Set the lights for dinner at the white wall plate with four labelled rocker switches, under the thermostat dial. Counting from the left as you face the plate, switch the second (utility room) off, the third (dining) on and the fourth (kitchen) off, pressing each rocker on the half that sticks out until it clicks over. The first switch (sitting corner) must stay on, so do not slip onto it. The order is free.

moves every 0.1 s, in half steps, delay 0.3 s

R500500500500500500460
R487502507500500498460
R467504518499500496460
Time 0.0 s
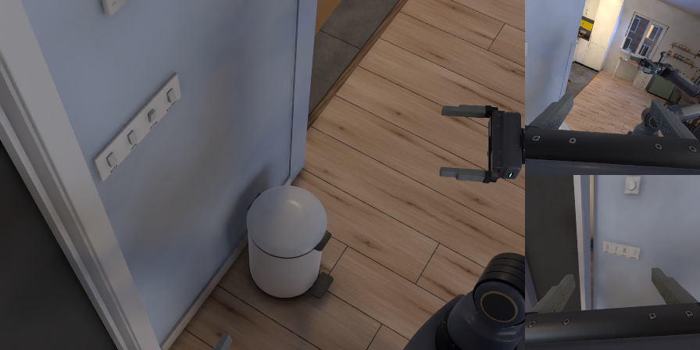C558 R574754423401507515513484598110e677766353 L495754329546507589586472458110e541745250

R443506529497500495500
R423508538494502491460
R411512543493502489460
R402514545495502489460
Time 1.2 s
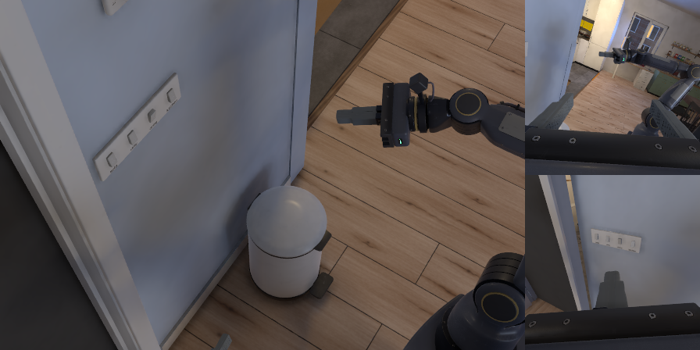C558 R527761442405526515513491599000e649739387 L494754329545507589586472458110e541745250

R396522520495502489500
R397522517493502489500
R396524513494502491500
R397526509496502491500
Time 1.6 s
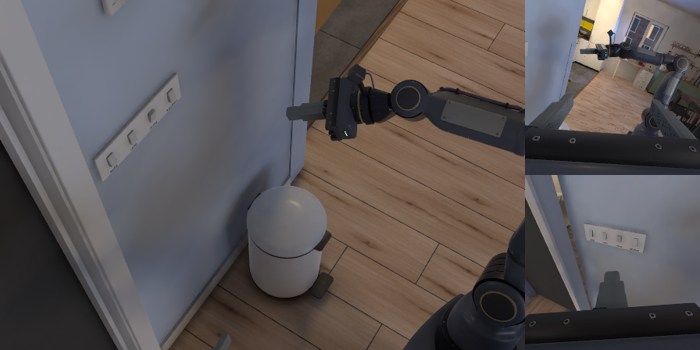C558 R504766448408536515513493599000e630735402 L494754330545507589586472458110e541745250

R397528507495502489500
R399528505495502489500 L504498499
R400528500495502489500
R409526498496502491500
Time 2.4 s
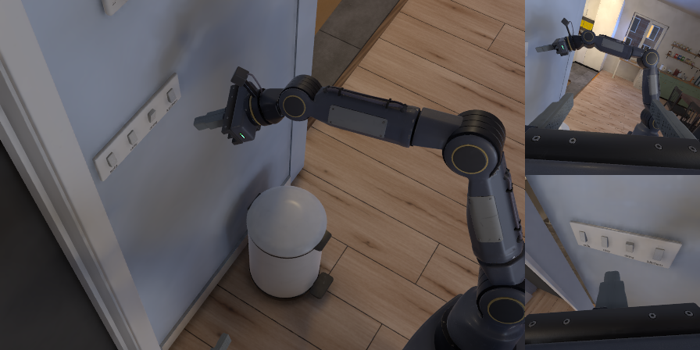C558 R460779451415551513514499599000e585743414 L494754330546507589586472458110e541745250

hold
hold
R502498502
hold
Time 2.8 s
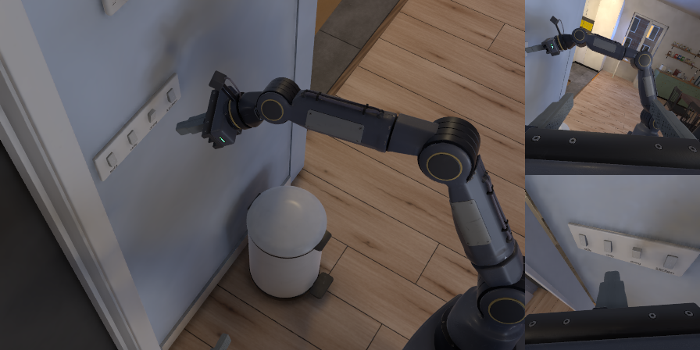C558 R453781450416553512514500599000e576748414 L494754329546507589586472458110e541745250

R498502498
R479520490
R457538483
R434554480
R423556485
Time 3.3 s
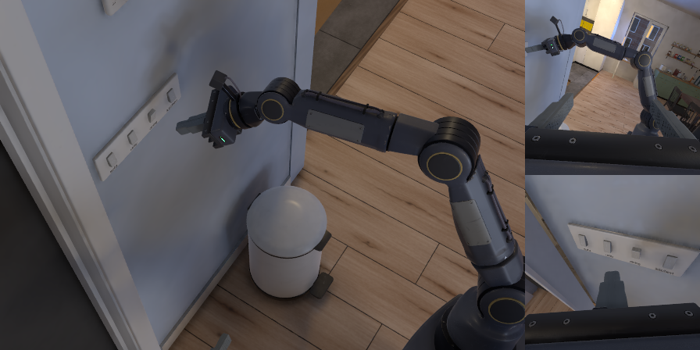C558 R453781450416553512514500599000e575748414 L494754330546507589586472458110e541745250

R432542497
R446522508
R466506514
R478500513
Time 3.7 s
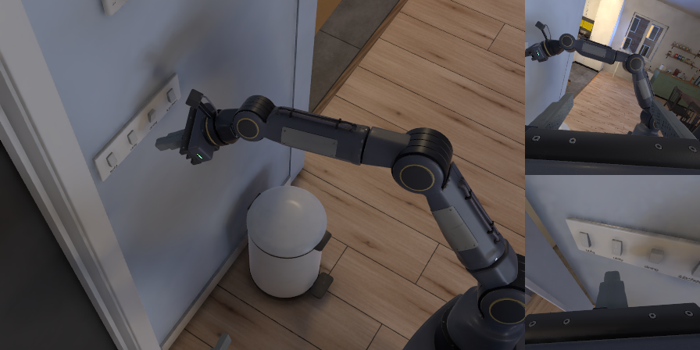C558 R440792447416553512514500599000e563756413 L494754330546507589586472458110e541745250

R488498511
R492498508
R492496510
hold
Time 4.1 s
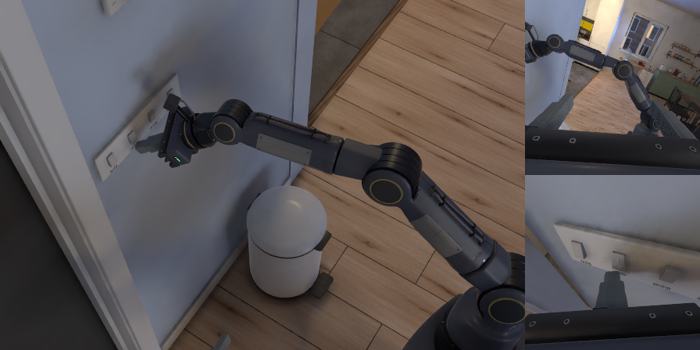C558 R431795449416553512514500599000e553766413 L494754329546507589586472458110e541745250

R514496499
R534492496
R550484513
R554476537
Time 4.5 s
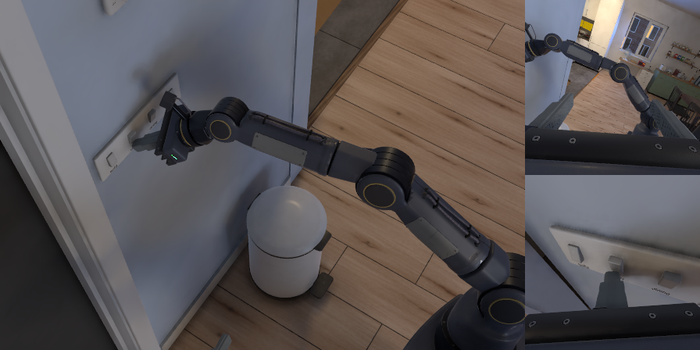C558 R429795450416553512514500599000e551769413 L494754329546507589586472458110e541745250

R546474557
R530476561
R508484543
R493492524
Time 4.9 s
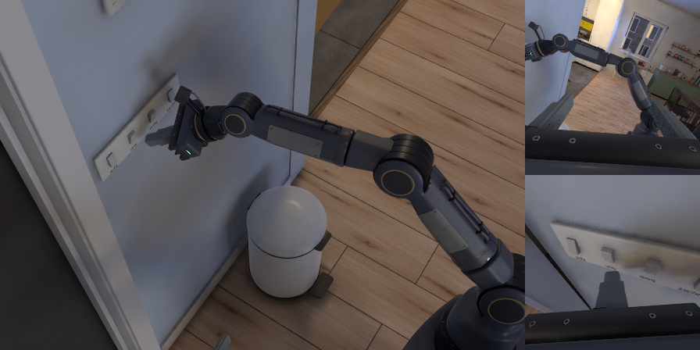C558 R438792453416553512514500599000e559761415 L494754329546507589586472458110e541745250

R490498510
R492498508
R492500508
R497502505
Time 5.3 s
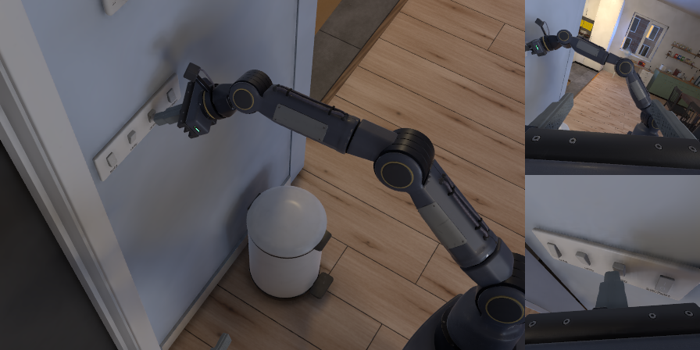C558 R440789462416553512514500599000e559765420 L494754330546507589586472458110e541745250

R514502497
R532506497
R548514514
R554518537
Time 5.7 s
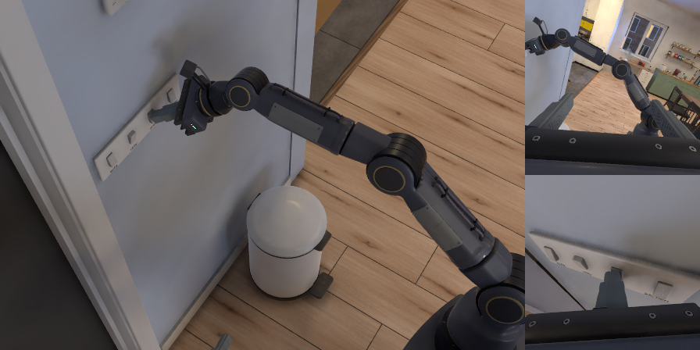C558 R439789463416553512514500599000e557768420 L494754329546507589586472458110e541745250

R545522555
R530522561
R508514543
R493504522
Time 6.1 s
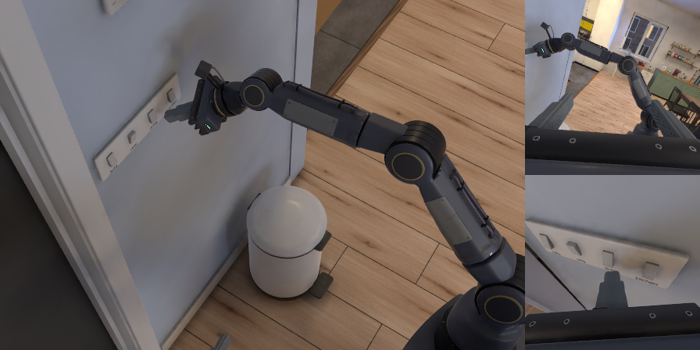C558 R447792466416553512514500599000e565761423 L494754329546507589586472458110e541745250

R490498509
R491498506
R491496506
hold
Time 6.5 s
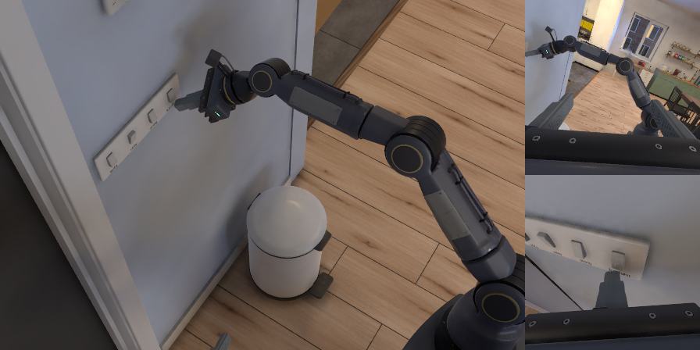C558 R449795476416553512514500599000e565765427 L494754330546507589586472458110e541745250

R513500493
R536496479500500500540
R564478465500500500540
R583456458500500500540
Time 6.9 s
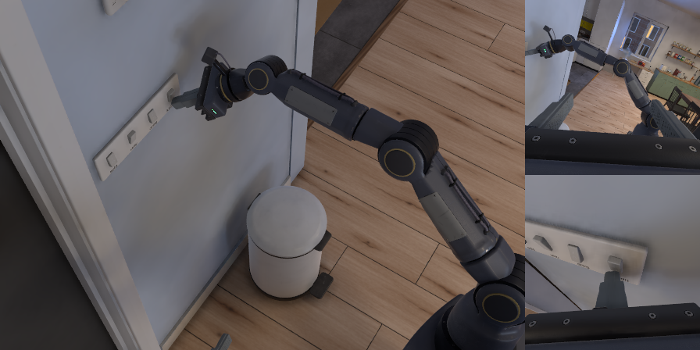C558 R448795477416553512514500599000e563768428 L494754329546507589586472458110e541745250

R586436462500500500540
R578426472500500500540
R560436482500500498540
R541452491500500498540
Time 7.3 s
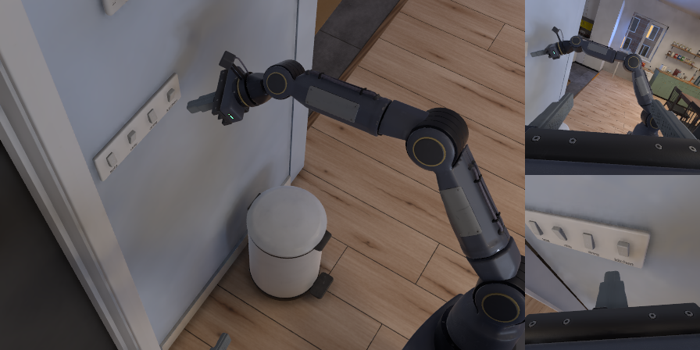C558 R459791471416553512514500599002e576754425 L494754330546507589586472458110e541745250

R521474495500500500540
R508490498500500500540
R504498499500500500536
hold
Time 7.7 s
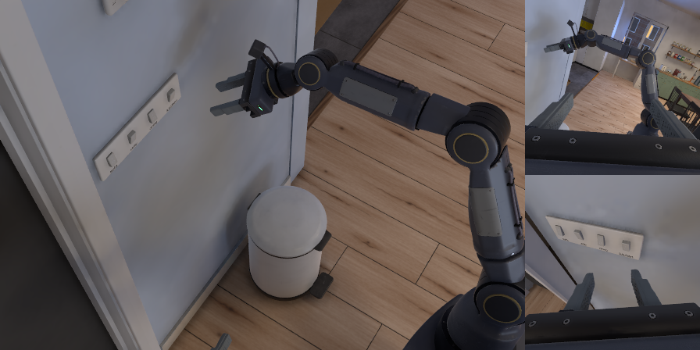C558 R472777466416553512514500599059e589745420 L494754330546507589586472458110e541745250

hold
hold
hold
hold
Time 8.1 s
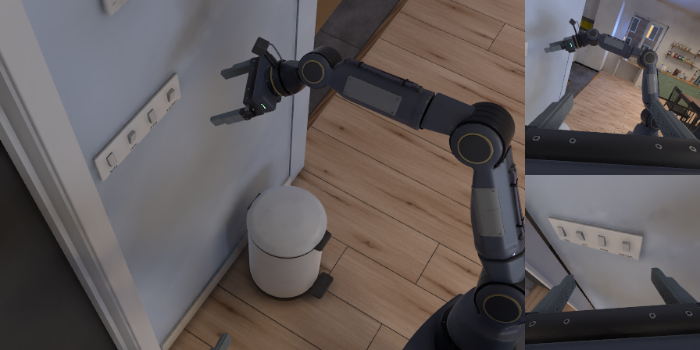C558 R473776466416553512515500599110e590744419 L494754330546507589586472458110e541745250

R504498499
hold
hold
R502498500
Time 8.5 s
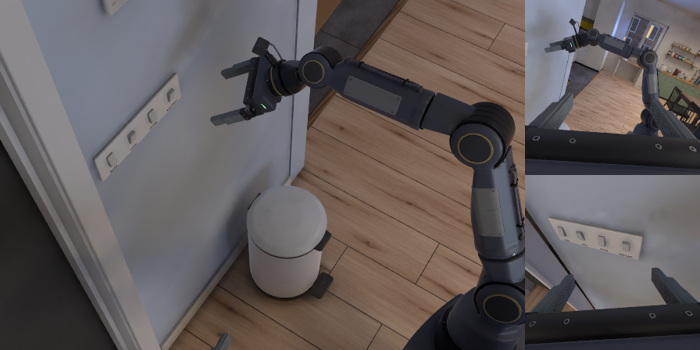C558 R473776466416553512515500599110e590744419 L494754330546507589586472458110e541745250

hold
hold
hold
hold
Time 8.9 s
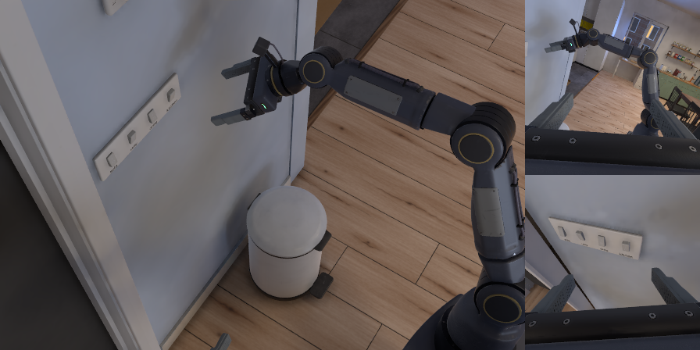C558 R473776466416553512514500599110e590744419 L494754330546507589586472458110e541745250

done
